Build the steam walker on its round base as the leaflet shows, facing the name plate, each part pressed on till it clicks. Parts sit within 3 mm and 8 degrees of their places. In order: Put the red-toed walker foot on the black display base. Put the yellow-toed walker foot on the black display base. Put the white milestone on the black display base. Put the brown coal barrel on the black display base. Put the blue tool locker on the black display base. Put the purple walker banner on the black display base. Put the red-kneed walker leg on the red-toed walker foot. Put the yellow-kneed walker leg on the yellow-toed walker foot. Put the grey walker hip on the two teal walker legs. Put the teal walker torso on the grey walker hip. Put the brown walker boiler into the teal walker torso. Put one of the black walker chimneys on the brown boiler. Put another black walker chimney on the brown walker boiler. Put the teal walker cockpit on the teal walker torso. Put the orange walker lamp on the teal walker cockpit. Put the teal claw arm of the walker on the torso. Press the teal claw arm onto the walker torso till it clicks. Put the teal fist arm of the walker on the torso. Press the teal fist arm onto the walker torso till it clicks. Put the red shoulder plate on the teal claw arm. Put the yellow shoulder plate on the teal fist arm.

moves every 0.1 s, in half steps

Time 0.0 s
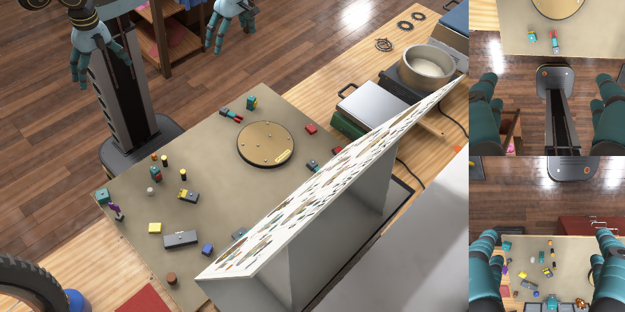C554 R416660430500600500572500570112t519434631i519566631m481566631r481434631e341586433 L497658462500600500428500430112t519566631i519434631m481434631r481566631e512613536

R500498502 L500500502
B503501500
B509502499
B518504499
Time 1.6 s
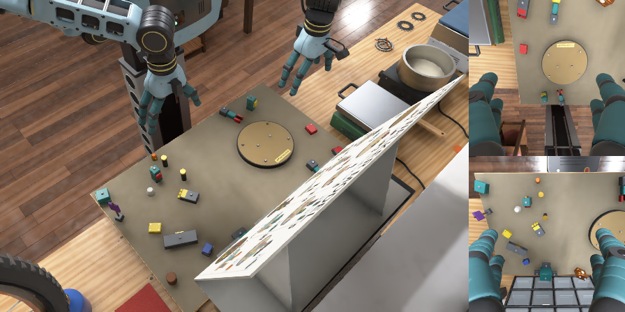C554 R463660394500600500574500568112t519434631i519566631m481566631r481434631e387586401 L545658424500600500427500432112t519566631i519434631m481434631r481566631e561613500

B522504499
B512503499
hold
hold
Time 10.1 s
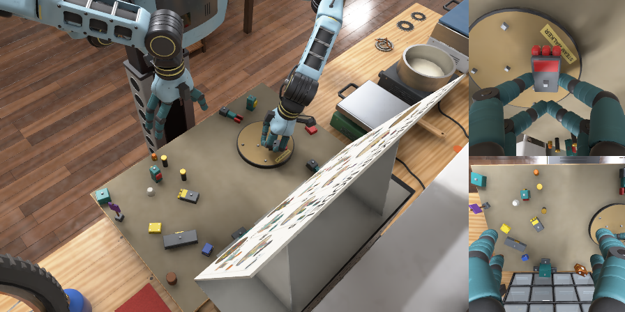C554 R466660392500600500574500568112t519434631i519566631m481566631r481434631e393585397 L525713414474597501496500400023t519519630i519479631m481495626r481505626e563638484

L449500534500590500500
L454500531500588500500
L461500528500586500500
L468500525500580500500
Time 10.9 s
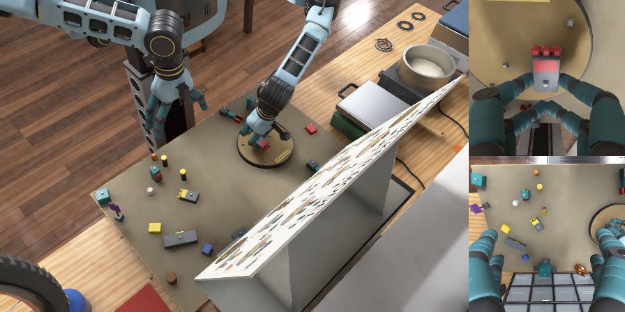C554 R466660392500600500574500568112t519434631i519566631m481566631r481434631e393585397 L515714421482597518429500429023t519519630i519479631m481495626r481505626e558640477

hold
Lt500474488i500541475m500523485
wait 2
Rt500512500i500488500m500488500r500512500 L502504502501500496500
L502510500503500495500
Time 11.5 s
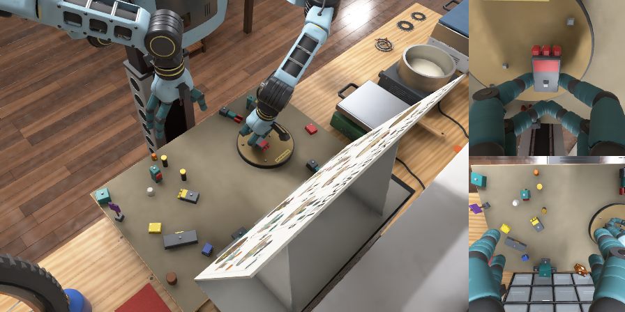C554 R466660392500600500574500568103t519441632i519560632m481560632r481440632e393585397 L515715421483597519429501430023t519519630i519480631m481495626r481505626e557640477

Rt500511500i500489500m500489500r500511500 L502514500
Rt500510499i500490499m500490499r500510499 L500512502
Rt500511500i500490500m500490500r500510500 L500510502
Rt500511500i500489500m500489500r500511500 L502510502
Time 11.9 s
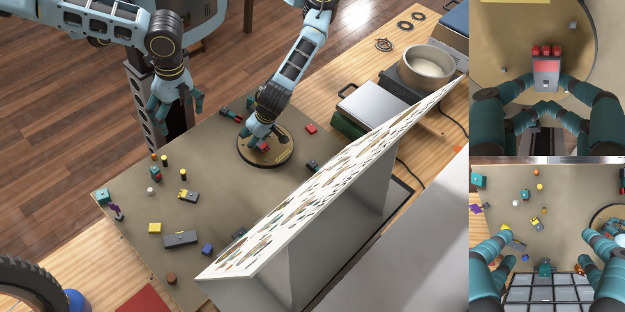C554 R466660392500600500574500568077t519454631i519548631m481548631r481452631e393585397 L515717421484597520429503430023t519519630i519480631m481495626r481505626e556641475

Rt500512500i500489500m500489500r500511500 L502512502
Rt500511500i500489500m500489500r500511500 L500512502
Rt500511500i500489500m500489500r500511500 L500514502
Rt500505500i500489500m500489500r500511500 L500516502
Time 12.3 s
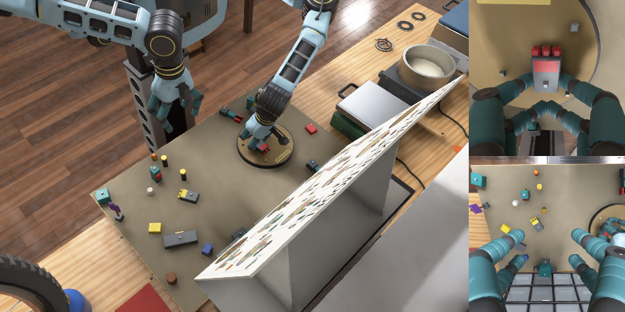C554 R466660392500600500574500568054t519466631i519537631m481537631r481463631e393585397 L515718421484597520429503430023t518518630i519479631m481495626r481505626e556642475

Rt500504500i500495500m500495500r500505500 L500520502
Ri500499499m500499499r500501499 L500522502
Rt500508499i500491498m500491498r500509498 L500524502t500473487i500541476
Rt500501500i500499500m500499500r500501500 L500524502
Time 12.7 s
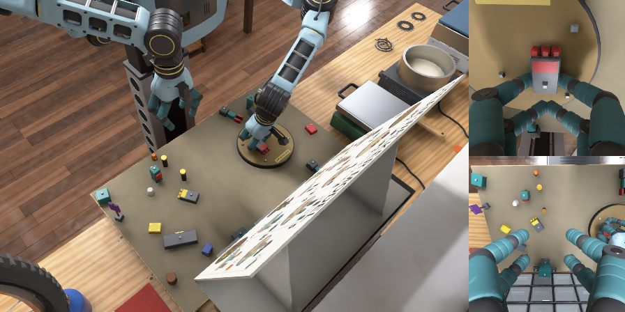C554 R466660392500600500574500568039t519473631i519528631m481528631r481472631e393585397 L515719421485597519429503429023t518518629i519479631m481495626r481505626e556642475

Rt500506499i500490499m500490499r500510499
R502500498t500497500i500502500m500502500r500498500
Ri500502500m500502500r500498500 L501516504
L501510504
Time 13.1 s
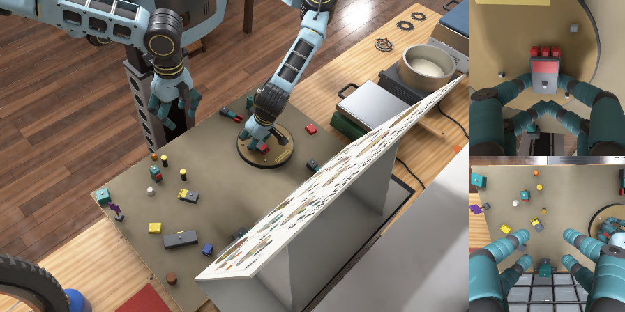C554 R466660392500600500574500568040t519472631i519528631m481528631r481472631e393585397 L515719421486597519429503429023t518517629i519478631m481495626r481505626e555642475

L501504504
L501498504
L501498504502502502500
hold
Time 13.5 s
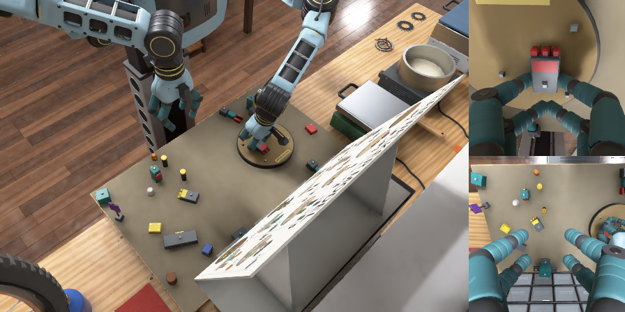C554 R466660392500600500574500568042t519471631i519529631m481529631r481471631e393585397 L515719421485597520429503430023t518518629i519478631m481495626r481505626e556642475

hold
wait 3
R501498506
hold
hold
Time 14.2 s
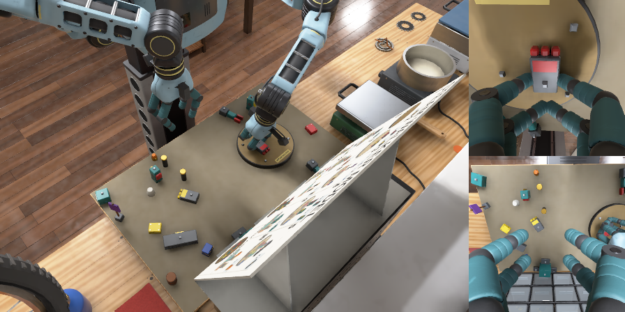C554 R466660392500600500574500568042t519471631i519529631m481529631r481471631e393585397 L515719421485597520429503430023t518518629i519478631m481495626r481505626e556642475

hold
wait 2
R495498497498502500500
R487496487498506498500
R475492474497510495500e469514509
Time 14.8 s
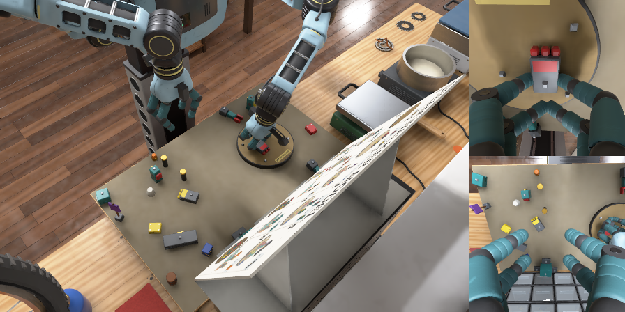C554 R466660391500600500574500567042t519471631i519529631m481529631r481471631e391586397 L515719421484597520429503430023t518518629i519479631m481495626r481505626e556642475

R465492463497514493500e456520515
R452492456497516493500e445526518 Le499496496
R445494453498518491500e432534519
R437500453499518487500e426548520
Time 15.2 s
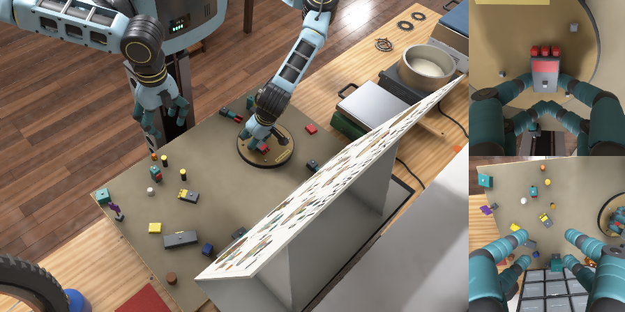C554 R459659384505600499580497560042t519471631i519529631m481529631r481471631e382590400 L515719421484597520429503430023t518518629i519479631m481495626r481505626e556641475

R436510457501518486500e424560518
R440520466505514485500e427574512
R452532479509508486500e436586504
R467542491512500484500e446598496
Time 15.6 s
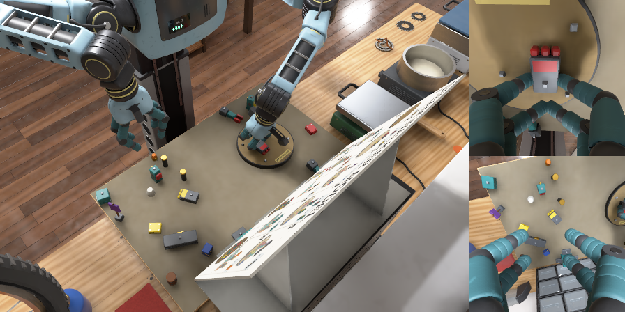C554 R449662377515599501584487553042t519471631i519529631m481529631r481471631e369602403 L515719421485597520429503430023t518518629i519479631m481495626r481505626e556641475

R485552505512492484500e462606485
R506558518511484486500e478612472
R524560530510474490500e497608460
R543556538508466494500e518600447
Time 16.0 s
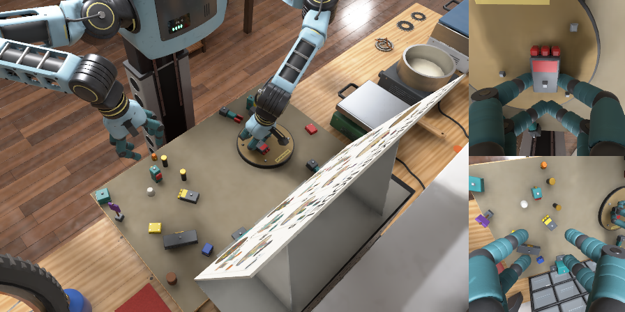C554 R448671379523597510578475557042t519471631i519529631m481529631r481471631e364619400 L515719421485597520429503430023t518518629i519479631m481495626r481505626e556641475

R551552544503458497500e536584441
R557544548498454500500
R553538547493450505500
R548532542488452508500e562526444 Le500502498
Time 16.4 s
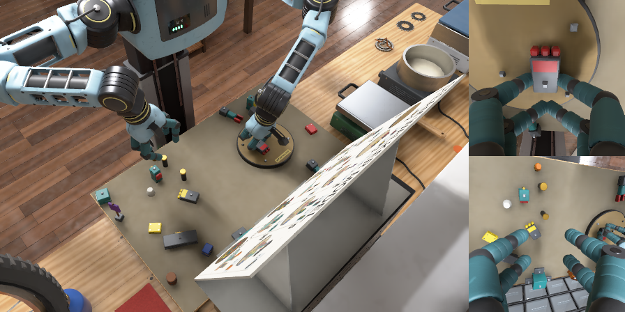C554 R457679386520597516562475575042t519471631i519529631m481529631r481471631e371631390 L515719421485597520429503430023t518518629i519479631m481495626r481505626e556641475

R540528534485454511500e563508449 Le500502500
R529522525480456514500e561488456 Le498502498
R518518519480460516500e555480465
R510512510480466516500e549476472
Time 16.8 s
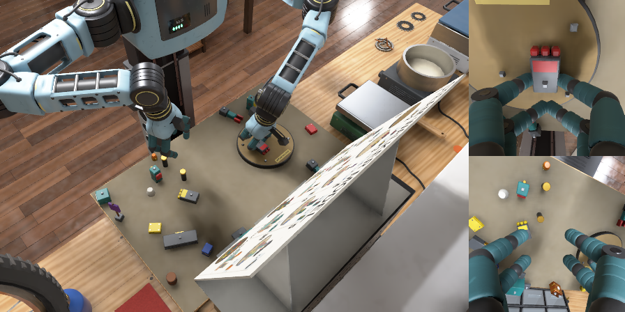C554 R462683390510599511542486590042t519471631i519529631m481529631r481471631e381632383 L515719421485597520429503430023t518518629i519479631m481495626r481505626e556641475

R505510505480474514500e542476479
R502506500483480513500e530476484
R500504498486486509500
R500502500492492506500
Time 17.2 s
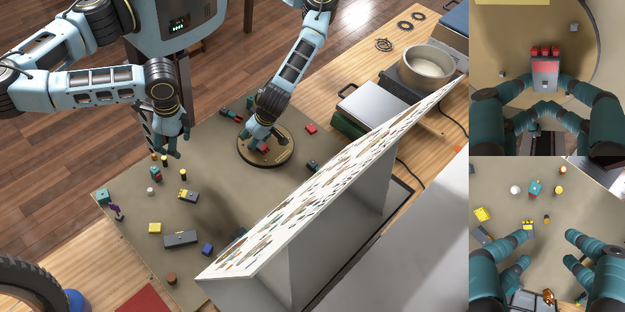C554 R463685390502600502530498595042t519471631i519529631m481529631r481471631e386628380 L515719421485597520429503430023t518518629i519479631m481495626r481505626e556641475

R500500502495496503500
hold
hold
R502502502 Lt500475488i501540478m500521485r500478485
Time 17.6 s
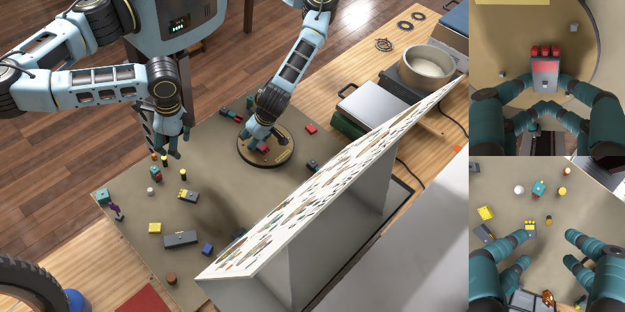C554 R463685389500600500528500596042t519471631i519529631m481529631r481471631e387628379 L515719421485597520429503430023t518518629i519479631m481495626r481505626e556641475

R505514495 L499500504t500487496i500521493m500511494r500489494
R509534486 L499498504t500501500i500499500m500499500r500501500
R518570467 Lt500502500i500498500m500498500r500502500
R525602452 L500496502t500504500i500496500m500496500r500504500
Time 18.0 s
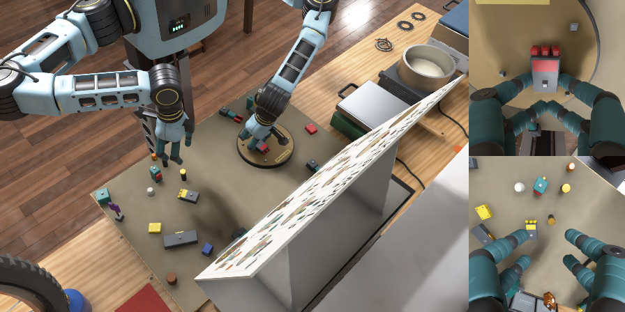C554 R464690387500600500528500596042t519471631i519529631m481529631r481471631e388629378 L515718421485597520429503430027t518520630i519476631m481493627r481507627e556641475

R530626441e543522481 L500496502t500508500i500493499m500486502r500513502
R528630439e552522479 L500494502t500510501i500493500m500484504r500516504
R521610452 Lt500504501i500498500m500485504r500515504
R513580470 L501492504i500501500m500490502r500510502
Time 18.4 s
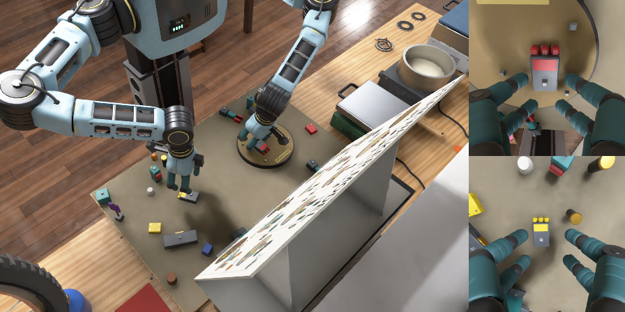C554 R469710377499600501528499596042t519471631i519529631m481529631r481471631e396632375 L515718421484597520429503430042t518529631i519470631m481479630r481521630e556641475

R507546487 L501480504m500494501r500506501
L504462509
R502506500498500500500 L523444536497500497500
R500500502 L546434568493500494500
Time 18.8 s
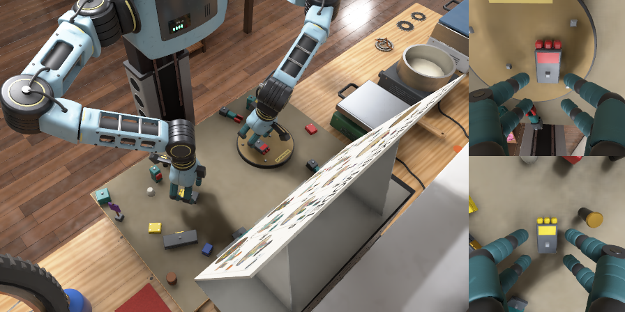C554 R470716375500600500528500596042t519471631i519529631m481529631r481471631e398634375 L516713422485597520429503430039t518527631i519472631m481474631r481526631e558638477

L568430599490500491500m500499500
R501498504 L580428617488500491500
L584428626486500489500r500501500
L586428628488500489500
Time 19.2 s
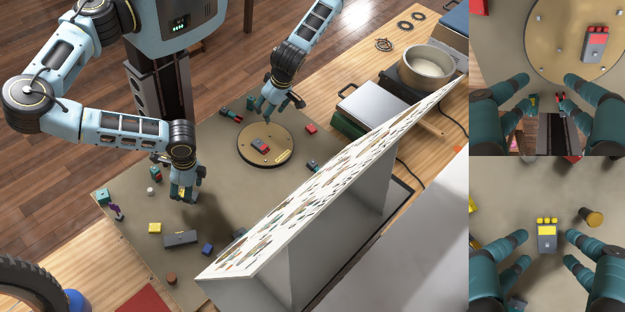C554 R470716375500600500528500596042t519471631i519529631m481529631r481471631e398634375 L528701439490599512429501430039t518527631i519472631m481473631r481527631e570629498

L586428628488500489500
L586428626488500489500
L583430623488502489500
L576438616490502490500
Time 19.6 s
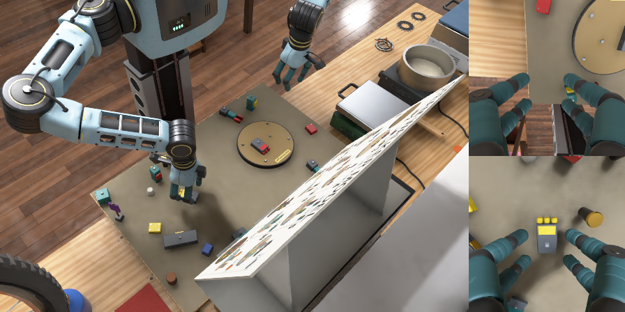C554 R470716375500600500528500596042t519471631i519529631m481529631r481471631e398634375 L543690459496600503429499430039t518527631i519472631m481473631r481527631e573626528

L558460587494500492500
L538482558497500493500
hold
hold
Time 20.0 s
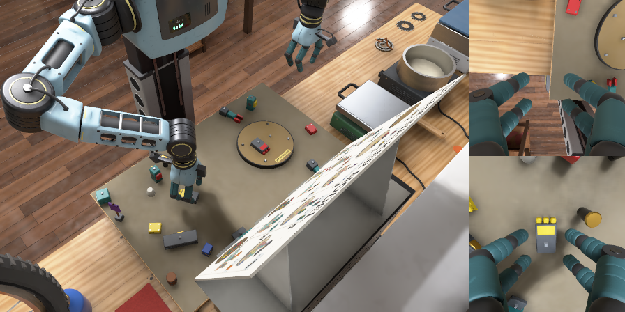C554 R470716375500600500528500596042t519471631i519529631m481529631r481471631e398634375 L551685470500600499429499430039t518527631i519472631m481473631r481527631e569628545

L501502504
hold
hold
hold
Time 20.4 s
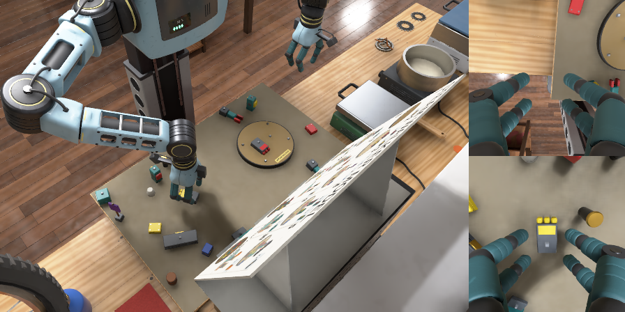C554 R470716375500600500528500596042t519471631i519529631m481529631r481471631e398634375 L551685470500600500429500430039t518527631i519472631m481473631r481527631e569628545

hold
hold
R498500500
hold
hold
R498498502
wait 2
R500506500
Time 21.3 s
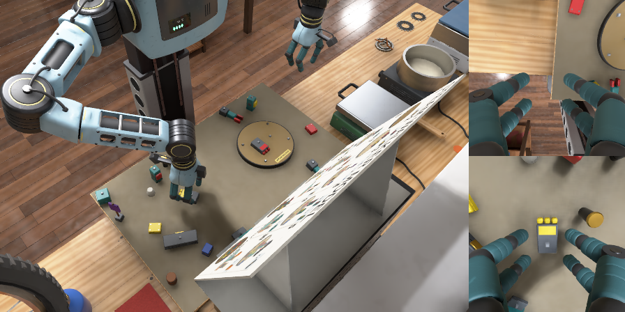C554 R470716375500600500528500596042t519471631i519529631m481529631r481471631e398634375 L551685471500600500429500430039t518527631i519472631m481473631r481527631e569628545

R500512500
R500520502
R500524502
R498524502
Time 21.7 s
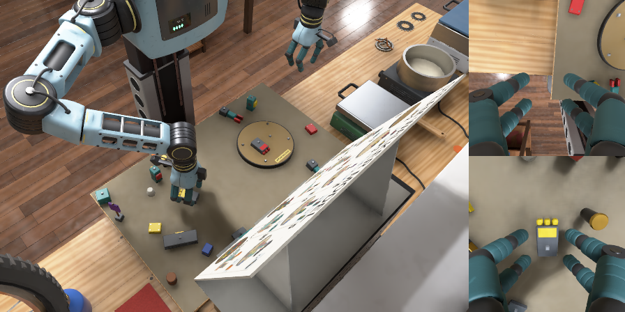C554 R470719375499600500528500596042t519471631i519529631m481529631r481471631e399635374 L551685471500600500429500430039t518527631i519472631m481473631r481527631e569628545

R498520502
R498514502
R500510502
hold
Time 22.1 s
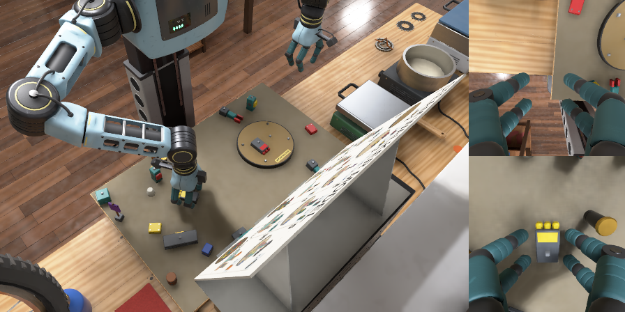C554 R470722375499600500528500596042t519471631i519529631m481529631r481471631e400636374 L551685471500600500429500430039t518527631i519472631m481473631r481527631e569628545

hold
hold
hold
R498500502t500511500i500489500m500489500r500511500
R498502502t500512500
